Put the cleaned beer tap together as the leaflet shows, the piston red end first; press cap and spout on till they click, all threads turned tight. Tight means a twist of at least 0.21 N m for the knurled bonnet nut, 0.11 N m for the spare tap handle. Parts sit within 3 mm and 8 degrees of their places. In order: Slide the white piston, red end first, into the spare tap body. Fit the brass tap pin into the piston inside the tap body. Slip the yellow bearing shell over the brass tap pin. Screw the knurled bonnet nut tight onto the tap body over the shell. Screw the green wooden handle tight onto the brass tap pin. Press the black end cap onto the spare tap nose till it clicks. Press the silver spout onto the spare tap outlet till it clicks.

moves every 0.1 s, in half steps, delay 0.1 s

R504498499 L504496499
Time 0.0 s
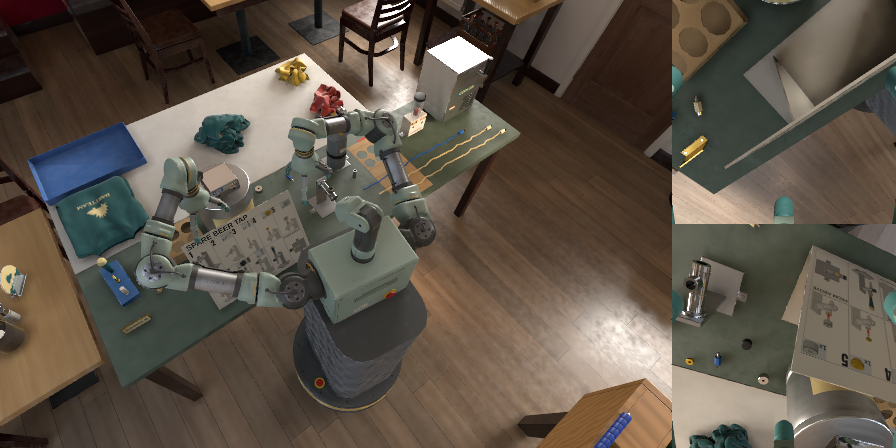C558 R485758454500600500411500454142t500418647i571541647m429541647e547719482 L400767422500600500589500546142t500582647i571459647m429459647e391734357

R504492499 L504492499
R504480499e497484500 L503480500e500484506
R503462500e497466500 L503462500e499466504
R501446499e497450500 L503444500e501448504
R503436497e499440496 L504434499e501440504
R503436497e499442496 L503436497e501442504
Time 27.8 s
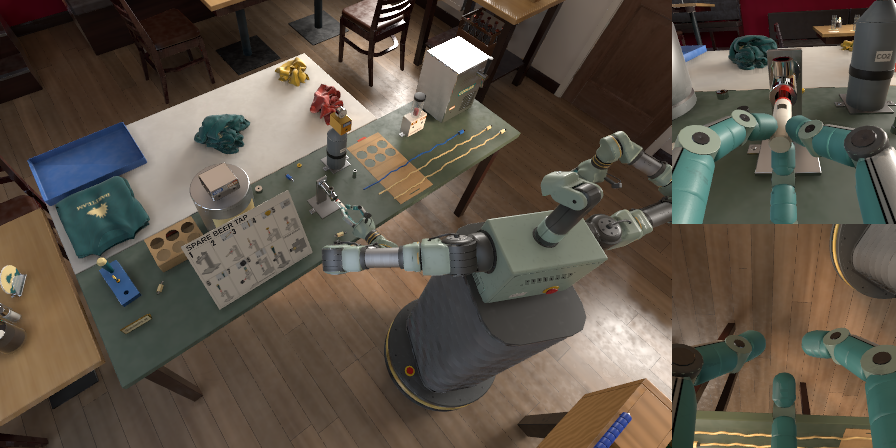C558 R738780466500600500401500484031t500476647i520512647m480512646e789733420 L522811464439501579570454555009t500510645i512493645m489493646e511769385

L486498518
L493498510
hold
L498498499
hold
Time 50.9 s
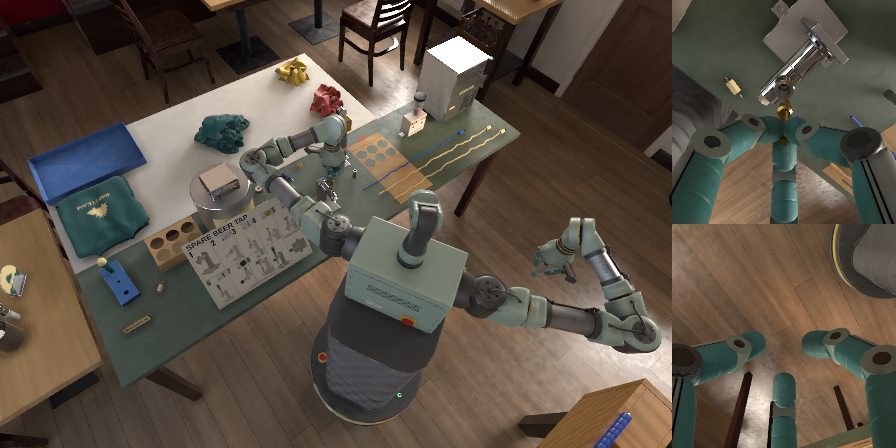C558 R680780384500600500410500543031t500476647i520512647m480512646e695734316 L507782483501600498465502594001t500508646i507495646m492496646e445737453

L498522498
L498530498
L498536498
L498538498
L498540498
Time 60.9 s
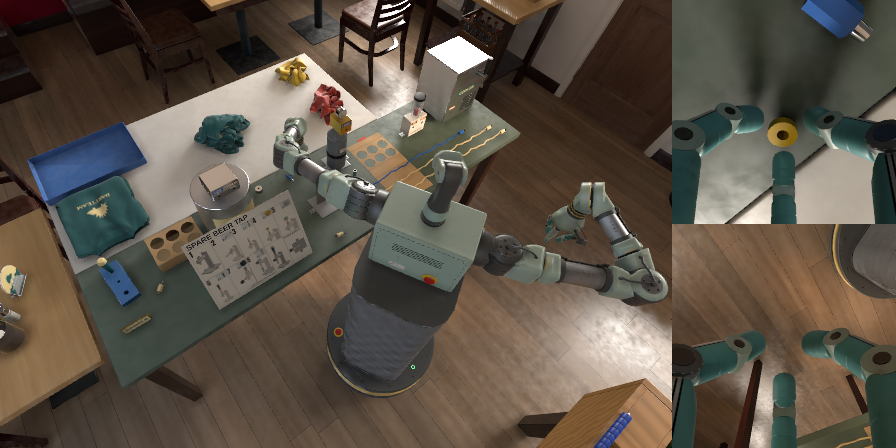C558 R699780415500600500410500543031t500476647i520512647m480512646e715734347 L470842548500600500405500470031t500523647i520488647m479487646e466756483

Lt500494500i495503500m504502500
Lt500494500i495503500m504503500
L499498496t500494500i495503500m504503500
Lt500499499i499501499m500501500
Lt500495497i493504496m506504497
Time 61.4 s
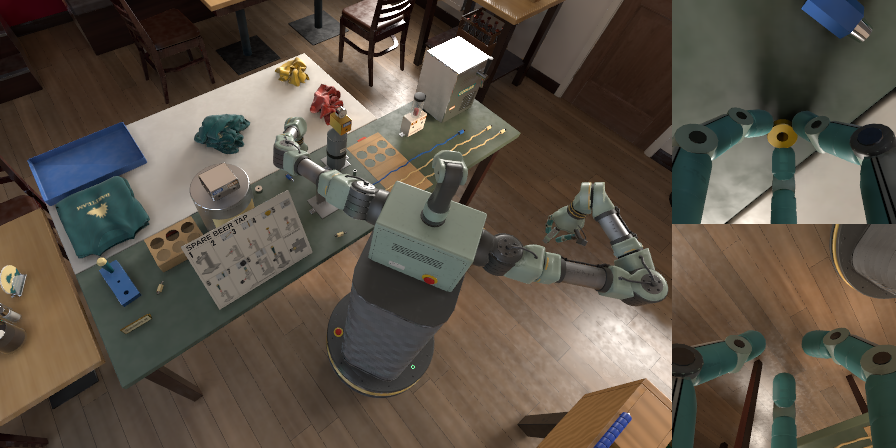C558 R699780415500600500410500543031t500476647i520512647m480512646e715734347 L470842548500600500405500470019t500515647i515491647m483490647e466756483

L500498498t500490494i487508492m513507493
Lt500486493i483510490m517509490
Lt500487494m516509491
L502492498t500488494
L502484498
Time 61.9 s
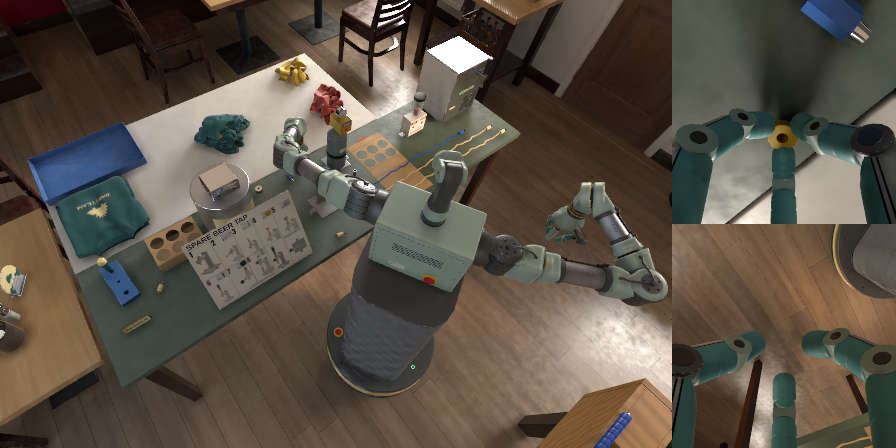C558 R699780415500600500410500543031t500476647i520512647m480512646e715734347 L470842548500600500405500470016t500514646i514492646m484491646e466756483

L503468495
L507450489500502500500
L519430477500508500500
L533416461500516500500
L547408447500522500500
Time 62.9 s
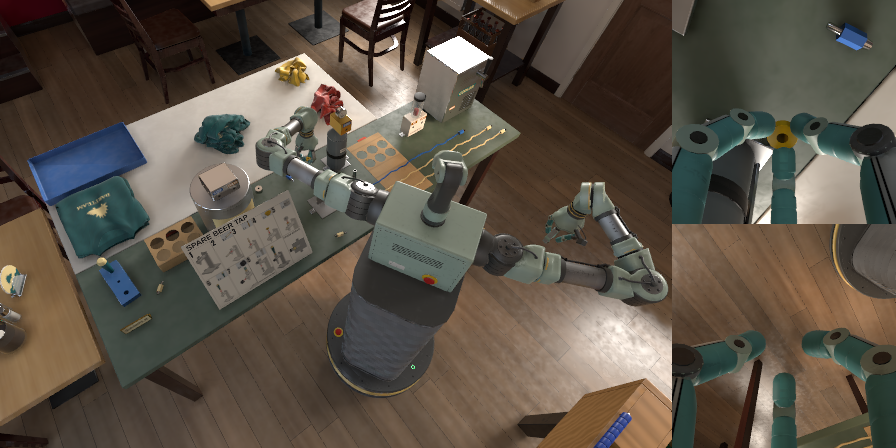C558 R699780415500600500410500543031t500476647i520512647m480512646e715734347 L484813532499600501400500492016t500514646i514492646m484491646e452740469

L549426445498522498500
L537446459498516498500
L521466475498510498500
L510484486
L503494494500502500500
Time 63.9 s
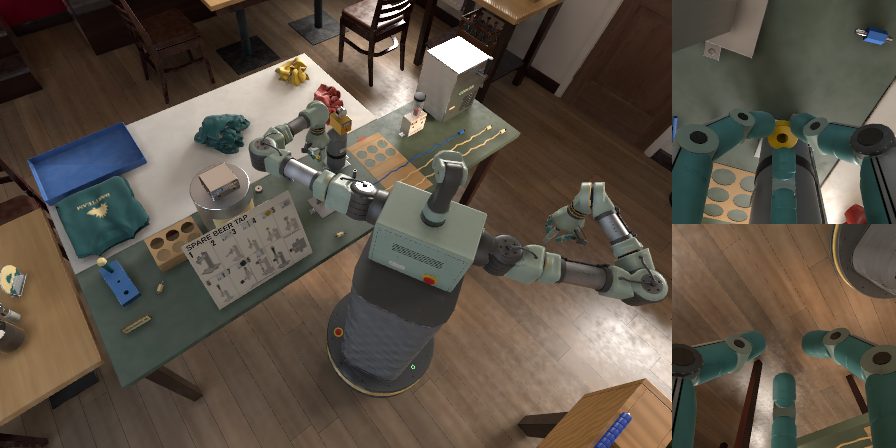C558 R699780415500600500410500543031t500476647i520512647m480512646e714734347 L493800522500600500400500506016t500514646i514492646m484491646e450737465

B469508522
B455511530
B449513534
B451512533
B461510527
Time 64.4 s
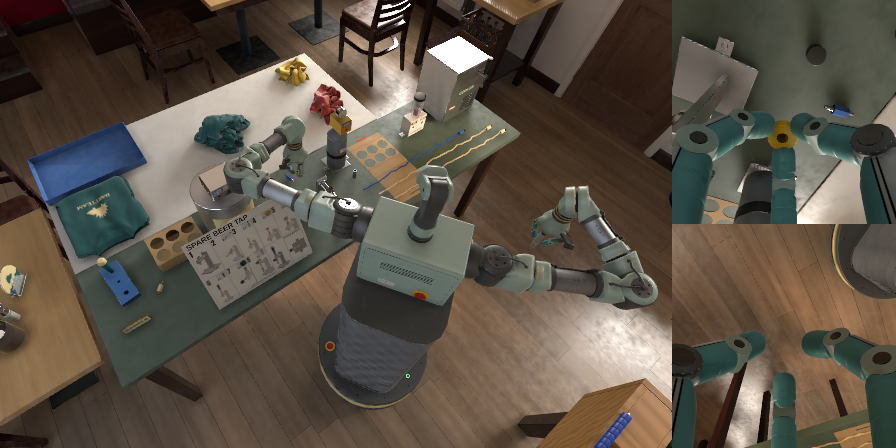C558 R681779408500600500406500534031t500476647i520512647m480512646e704734344 L464799494500600501400500495016t500514646i514492646m484491646e428737434

B476506517
hold
hold
hold
hold
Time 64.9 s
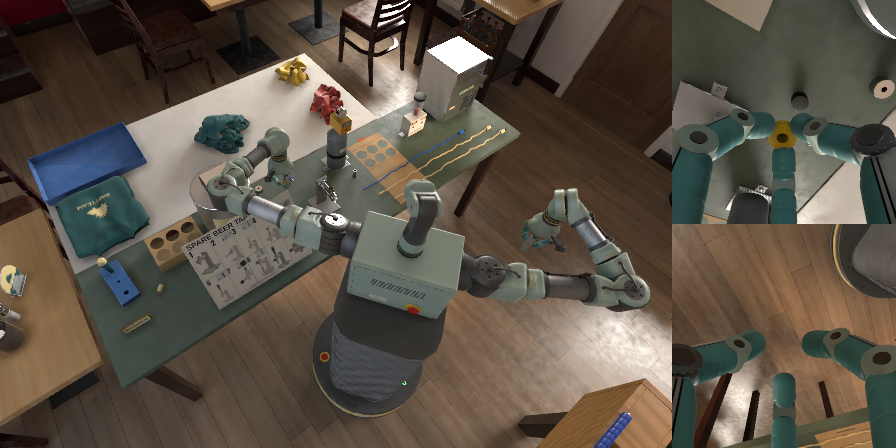C558 R678781410500600499405500531031t500476647i520512647m480512646e702734344 L460800488500600500400499493016t500514646i514492646m484491646e424738427

hold
Li485510491m516508492
hold
R502500502
hold
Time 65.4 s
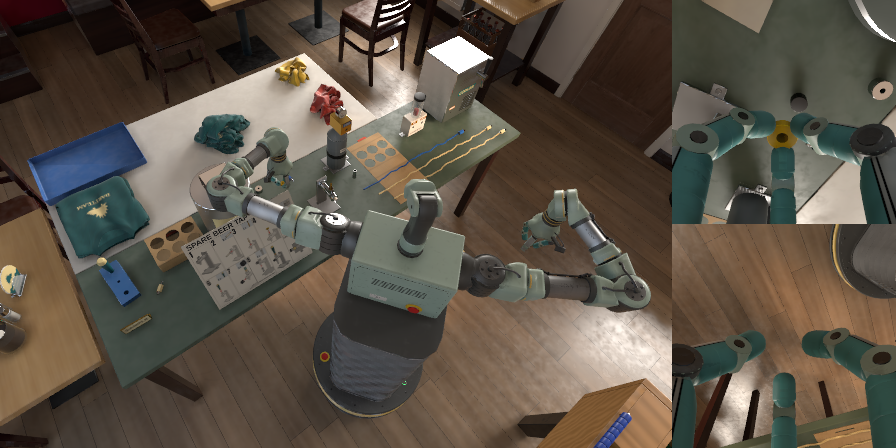C558 R677779408500600500405500531031t500476647i520512647m480512646e701734344 L458800487500600500400500493016t500514646i514493646m485490646e423737426

hold
hold
Li484508491m515509492
L504496496500504500500
R500498498 L518492496500512500500
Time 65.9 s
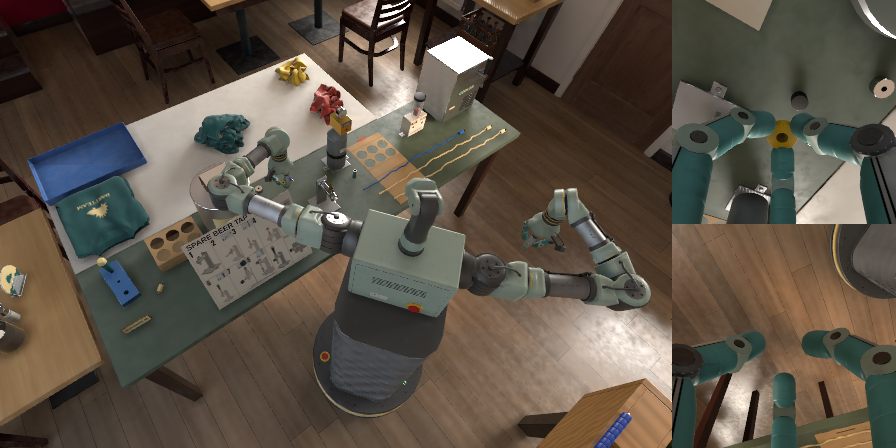C558 R677780409500600500405500531031t500476647i520512647m480512646e701734344 L459800487500600500400500493016t500514646i514492646m485490646e424737426

L542486496500526500500
L570478494500544500500
L596472491500562500500
L614466487500576500500
L624464485500582500500
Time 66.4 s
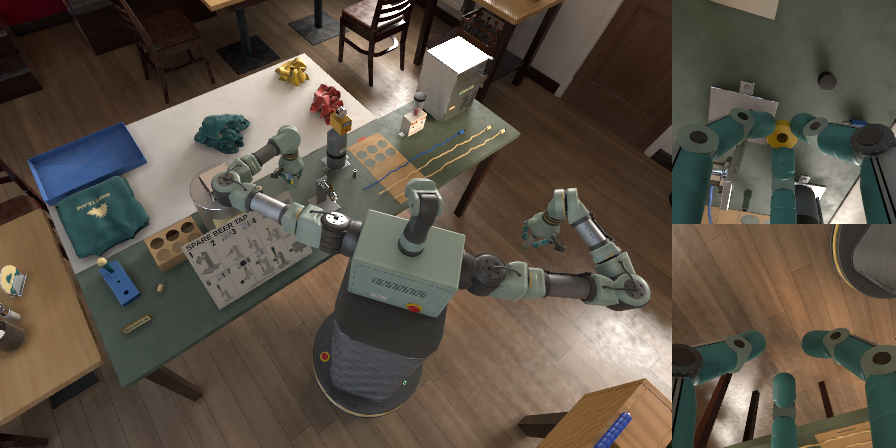C558 R677780409500600500405500531031t500476647i520512647m480512646e701734344 L472796486500600500402500522016t500514646i514492646m485490646e426739431

L628462485500586500500
L624464487498584500500
L618466487498578500500
L600470489498566498500
L574476492500548498500
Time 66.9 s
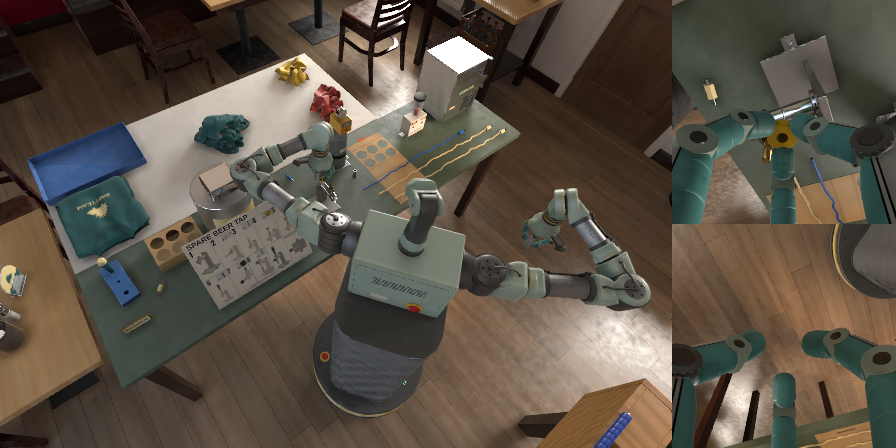C558 R678780409500600500405500531031t500476647i520512647m480512646e701734344 L501788483499600500437500578016t500514646i514492646m485490646e440743451

L544484494500530498500
L520492494500516500500
hold
hold
hold
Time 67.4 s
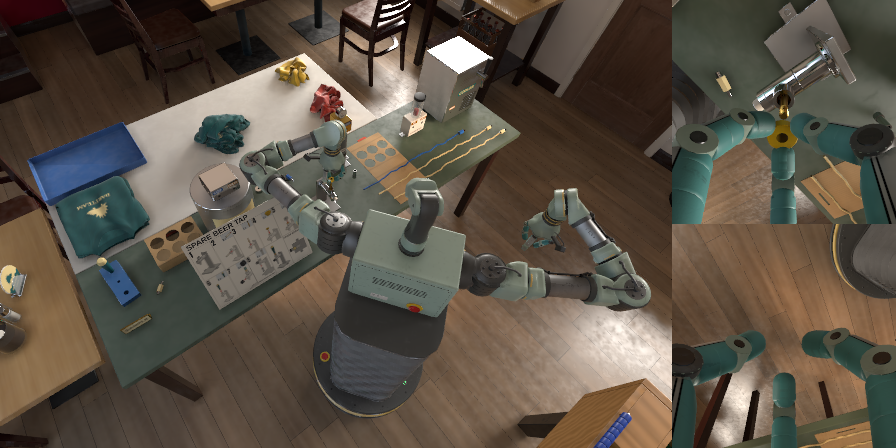C558 R678780409500600500405500531031t500476647i520512647m480512646e701734344 L507787483499600500449500586016t500514646i514492646m485490646e444742455

hold
hold
hold
L496498498i484508491m515510491
hold
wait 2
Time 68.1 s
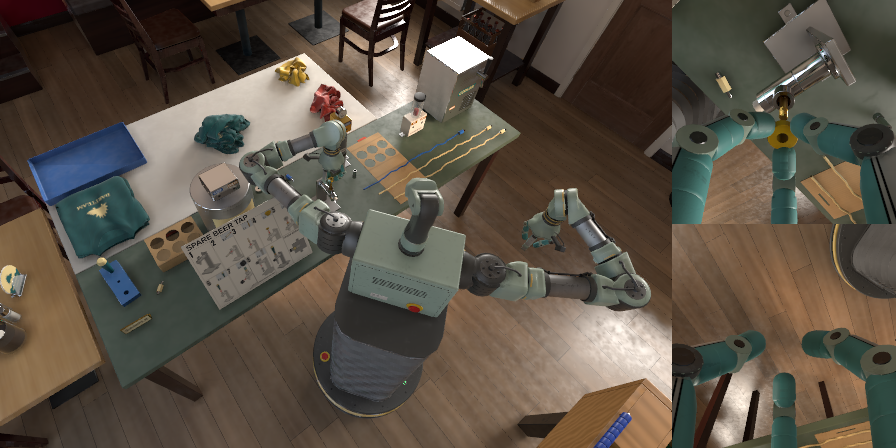C558 R678780409500600500405500531031t500476647i520512647m480512646e701734344 L506787483500600499449500586016t500514646i513492646m484491646e444742455

L500504500
L500510500
L500520500
L500526498
L500526498
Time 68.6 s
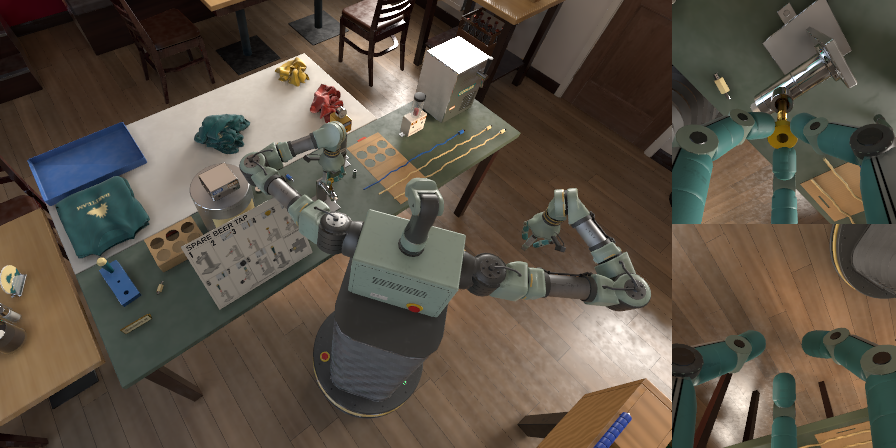C558 R678780409500600500405500531031t500476647i520512647m480512646e701734344 L506789483499600499449500586016t500514646i513491646m484491646e444744455

L500518498
L498510498i485510491m516508491
hold
hold
hold
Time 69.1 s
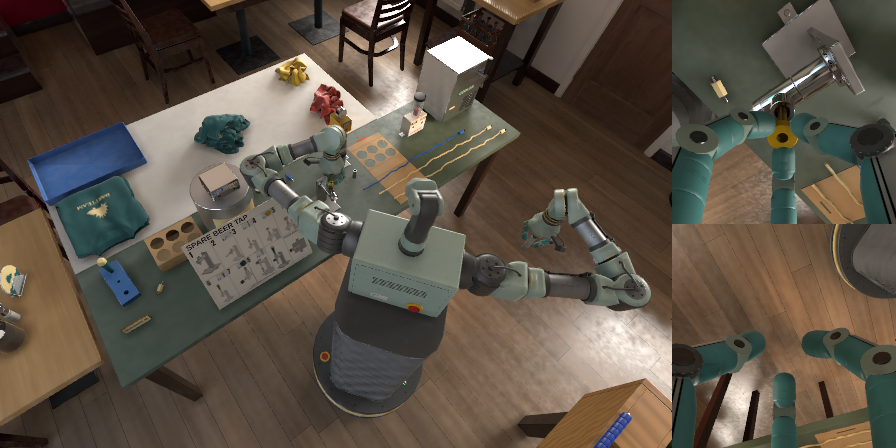C558 R678780409500600500405500531031t500476647i520512647m480512646e701734344 L506793483500600499449500586016t500514646i514492646m485490646e444746455

L500504498
L500510498
L500522498
L498530498
L498532498
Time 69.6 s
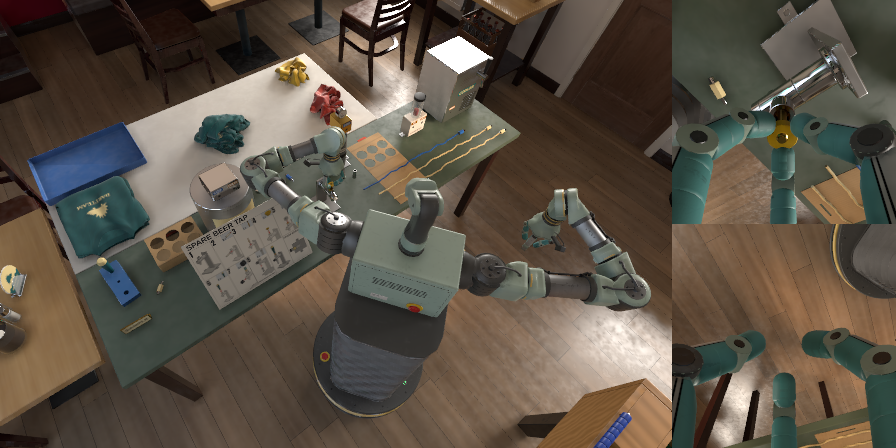C558 R678780409500600500405500531031t500476647i520512647m480512646e701734344 L507796483499600499449500586016t500514646i514492646m485490645e444747454

L498528498i483508491m515509492
L500520500
L500514498
hold
hold
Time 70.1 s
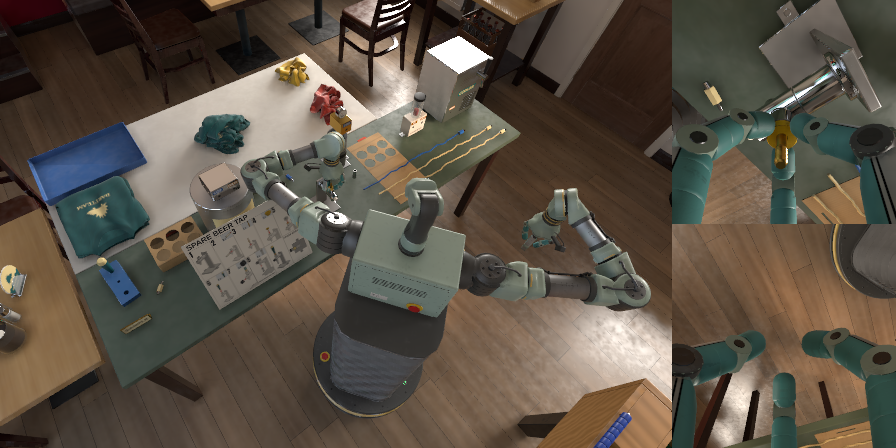C558 R678780409500600500405500531031t500476647i520512647m480512646e701734344 L507801483500600500449500586016t500514646i514492646m485490646e443750454

hold
Lt500494497i492505496m508505496
Lt500501500i499500500m501500500
Lt500502500i501499500m499499500
Lt500503500i502499500m498499500
Lt500503500i503498500m497498500
Lt500508500i506496500m493496500
Lt500508500i506496500m494497500
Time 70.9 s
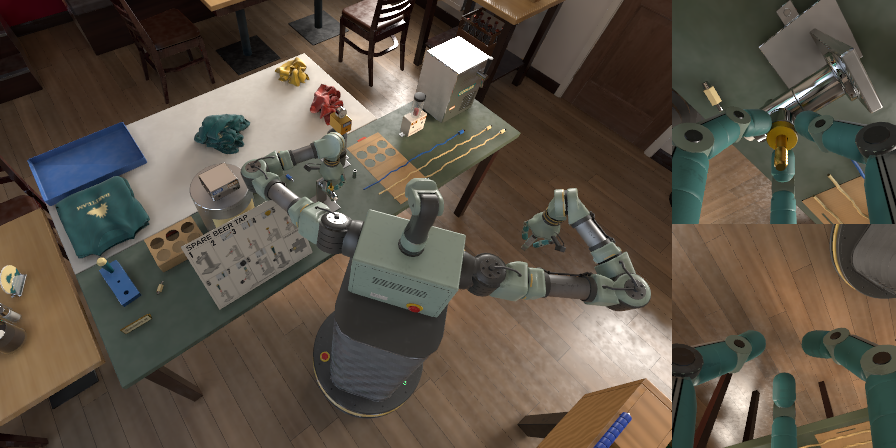C558 R678780409500600500405500531031t500476647i520512647m480512646e701734344 L507801483500600499449500586023t500518646i517490647m482489646e444750454

Li504498500m497499500
Li502499500
Lm500501501
L498492498
L498482498
L498464498
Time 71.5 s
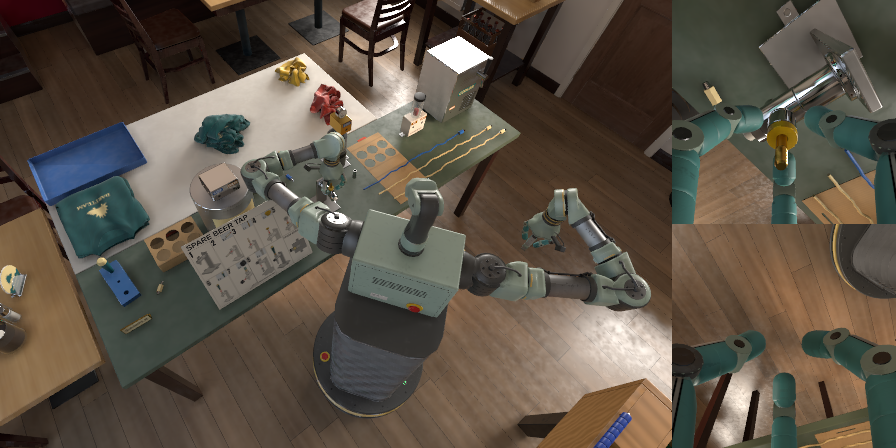C558 R678780409500600500405500531031t500476647i520512647m480512646e701734344 L507800483500600500449500586035t500525646i522487647m477487647e443750454

L500442498
L492428500500492500500
L480424500500480502500
L456438500500458502500
L430458502502434500500
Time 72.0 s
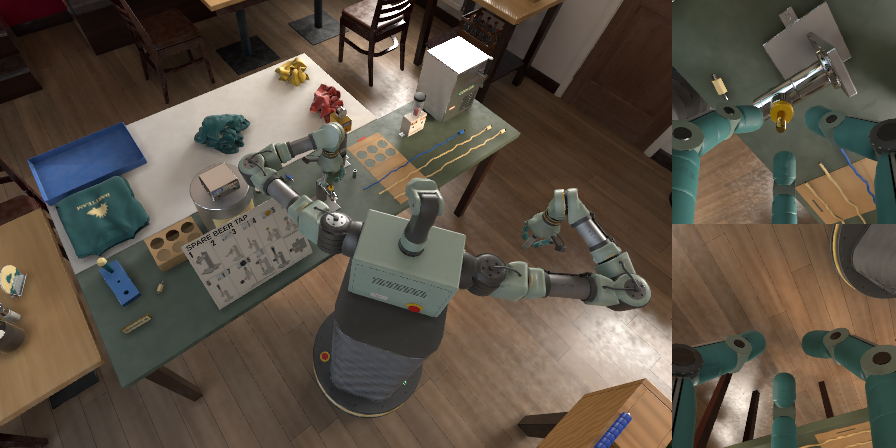C558 R678780409500600500405500531031t500476647i520512647m480512646e701734344 L504787483499600500440500580035t500525646i522487647m477487647e442742453

L408480505502412500500
L398496507502402500500
L408502504500412500500
L430504502500432500500
L458502502500458500500
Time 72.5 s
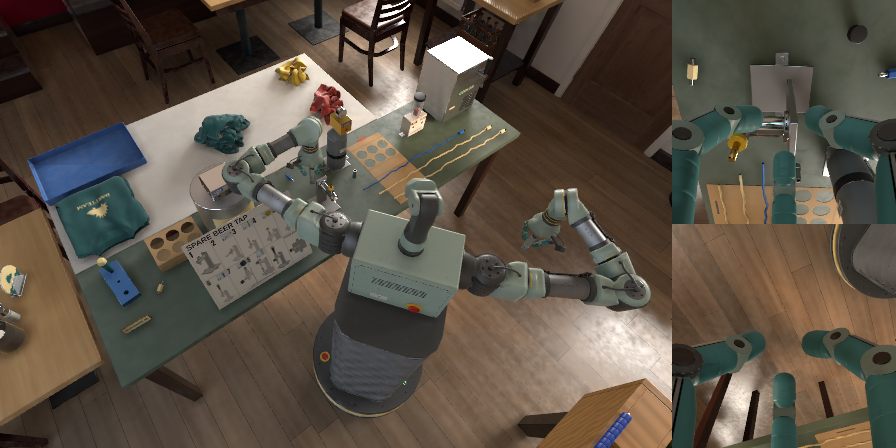C558 R677780409500600500405500531031t500476647i520512647m480512646e701734344 L484785485499600500404499528035t500525646i522487647m477487647e431738441

L480500500
hold
hold
L500498498
hold
B503499501
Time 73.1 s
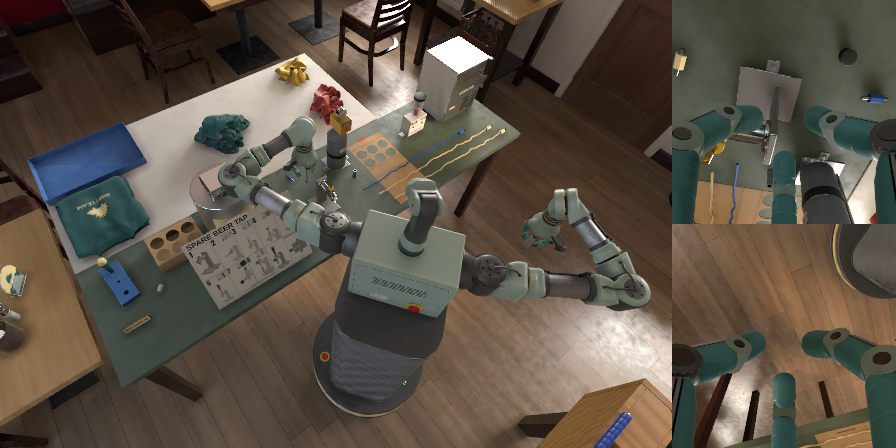C558 R678780409500600500405500531031t500476647i520512647m480512646e701734344 L482786485499600500402499520035t500525646i522487647m477487647e430737439

B511495504
B523489507
B534483511
B543479514
B550477516
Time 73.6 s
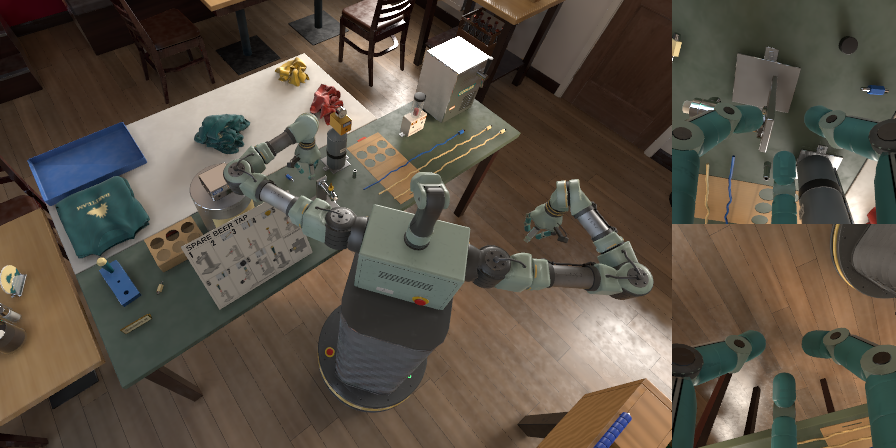C558 R683779419500600500404500528031t500476647i520512647m480512646e708734354 L486786491500600500402500517035t500525646i522487647m477487647e435738444

B553476516
B551476516
B546478515
B539482513
B529487510
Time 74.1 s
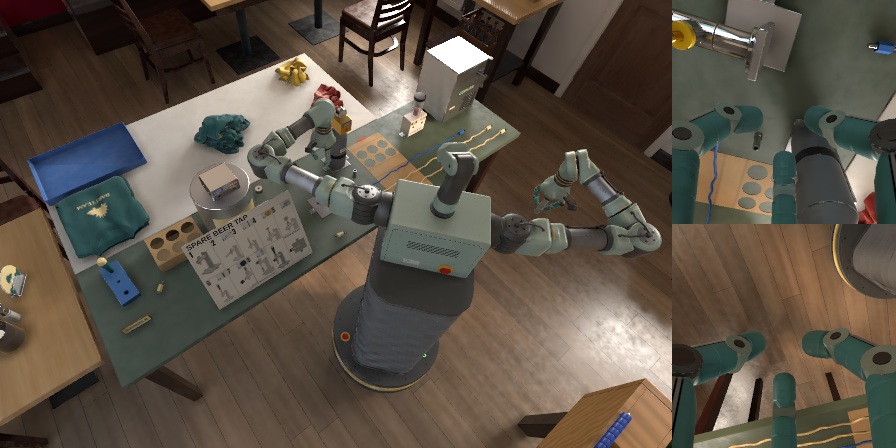C558 R700780449500600499403500523031t500476647i520512647m480512646e727734383 L499786509499600499401499512035t500525646i522487647m477487647e450737457

B517492506
hold
hold
hold
hold
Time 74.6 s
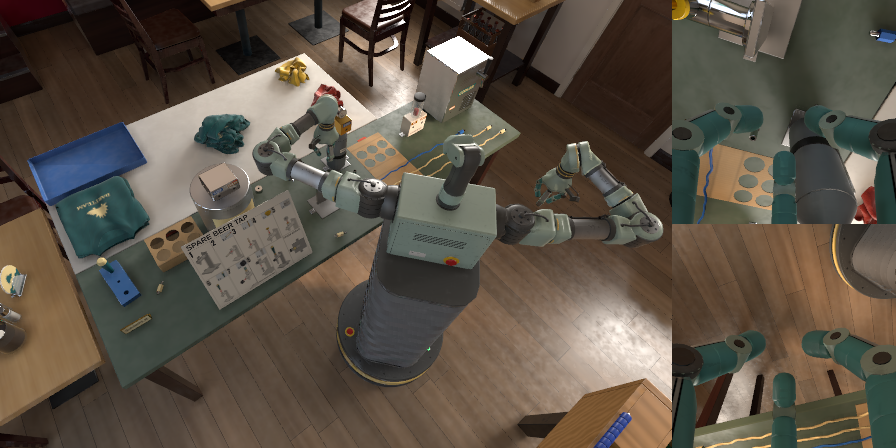C558 R703780455500600500402500521031t500476647i520512647m480512646e733734392 L501785512499600500401499510035t500525646i522487647m477487647e454737461

hold
hold
hold
hold
hold
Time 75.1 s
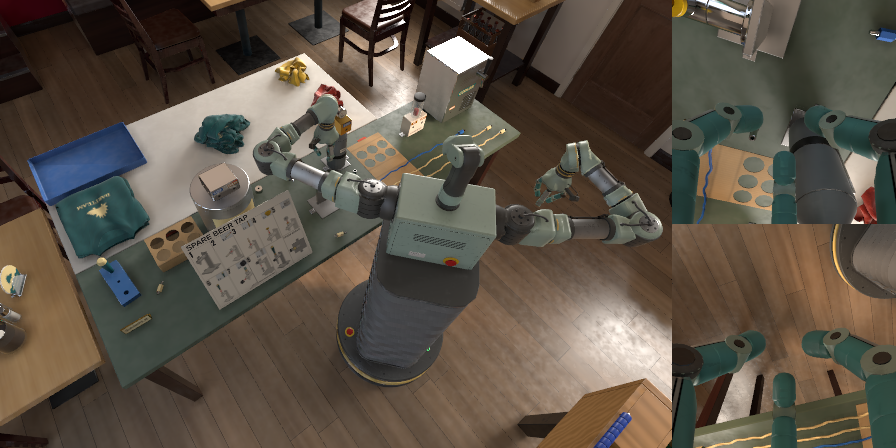C558 R703780456500600499402500521031t500476647i520512647m480512646e733734393 L502786513499600499401499510035t500525646i522487647m477487647e454738462

hold
hold
hold
L488506499500488500500t500507501i506497500m495497500
L472514497500474500500
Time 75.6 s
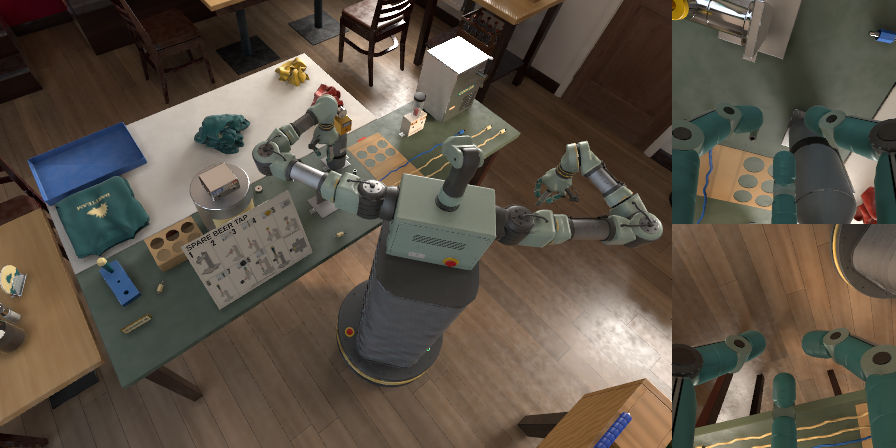C558 R703780456500600500402500521031t500476647i520512647m480512646e733734393 L501786513499600500400499509037t500527646i523487647m477487647e454738462

L446532495500448500500t500506500
L422546495502426500500
L402560495502406500500
L390566496502394500500
L386570498502388500500
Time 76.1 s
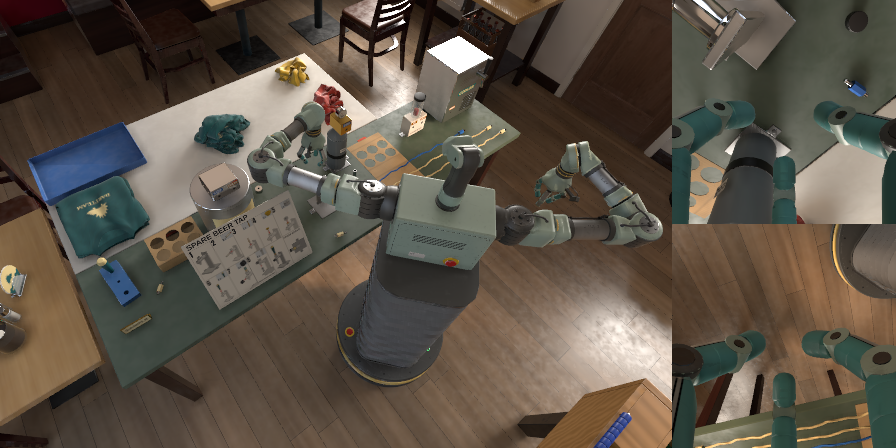C558 R703780455500600500402500521031t500476647i520512647m480512646e733734393 L487795512499600500407499462048t500532646i528484647m473484647e451738454

L384572498500388500500
L384570498502388500500
L384570496502388500500
L384570496502386500500
L384572496500386500500
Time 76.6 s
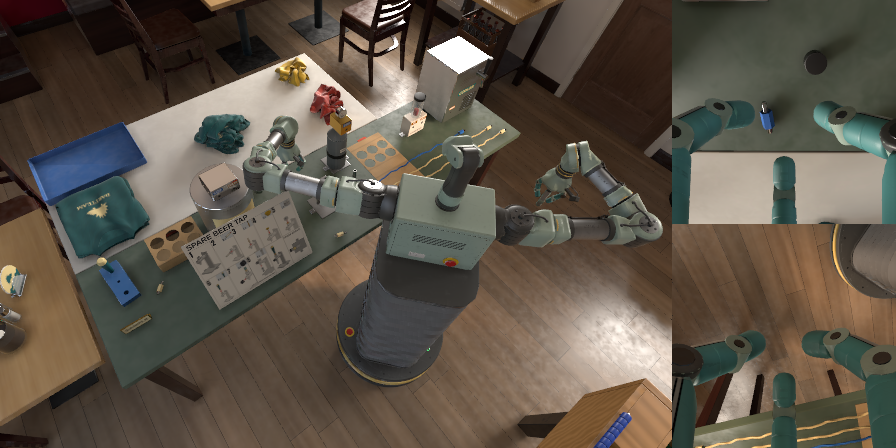C558 R703780456500600500402500521031t500476647i520512647m480512646e733734393 L459813512500600500476500403048t500532646i528484647m472484647e448737445

L384570498500388500500
L386570498500390502500
L392566496502394502500
L402560495502404502500
L424544495502426502500
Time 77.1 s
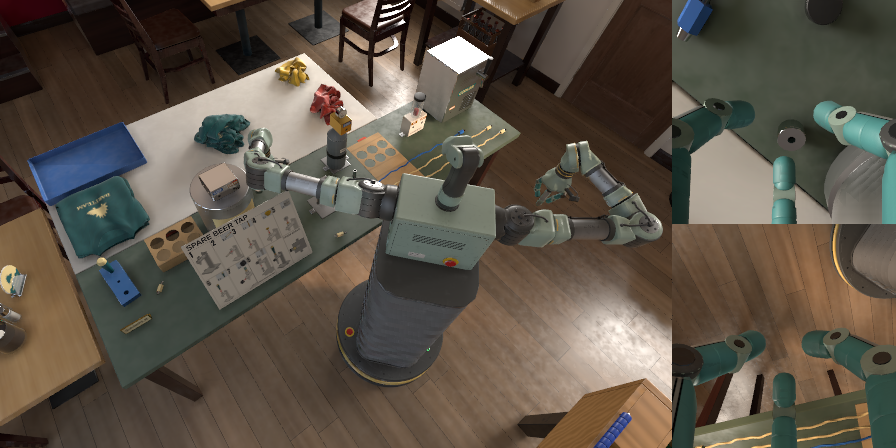C558 R703780456500600500402500521031t500476647i520512647m480512646e733734393 L436827512500600499550499413048t500532646i528484647m472484647e449740448

L448528497502450502500
L474514498500474502500
L490504499500488500500
hold
L502496498
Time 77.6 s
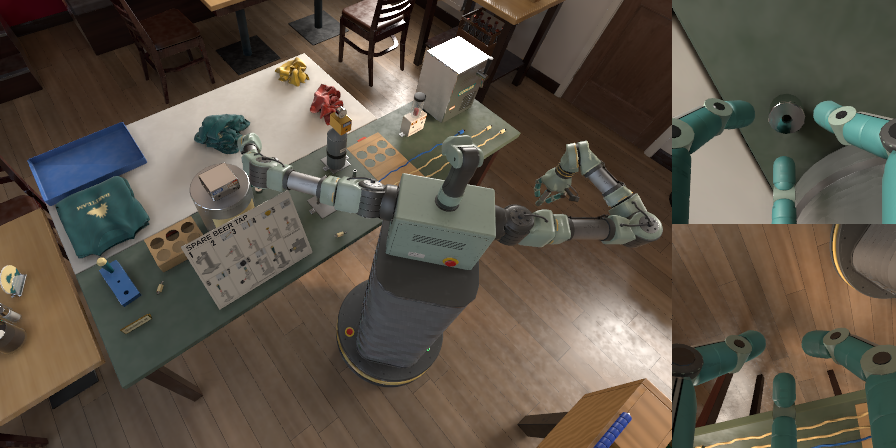C558 R703780456500600500402500521031t500476647i520512647m480512646e733734393 L427833512500600500574500432048t500532646i528484647m472484647e450744452

hold
L500498496
L496504496
L495514493
L495530493
L497542494
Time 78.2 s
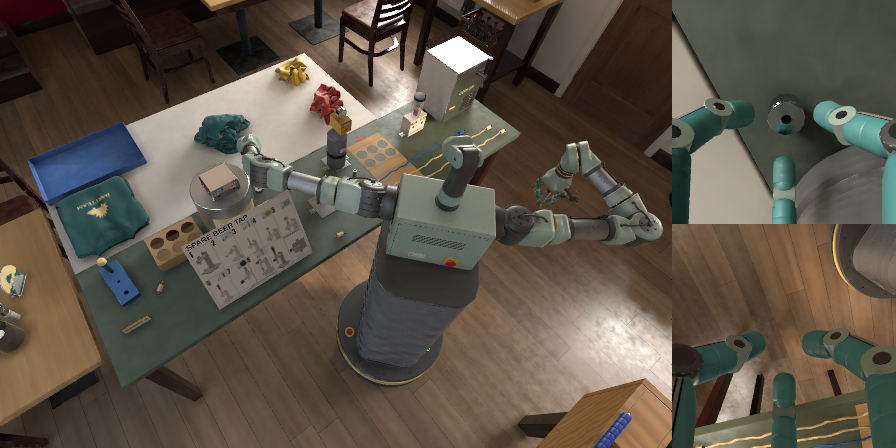C558 R703780455500600500402500521031t500476647i520512647m480512646e733734393 L427834512500600500574500432048t500532646i528484647m472484647e451745453

L498542496
L500532498
L500516498
hold
hold
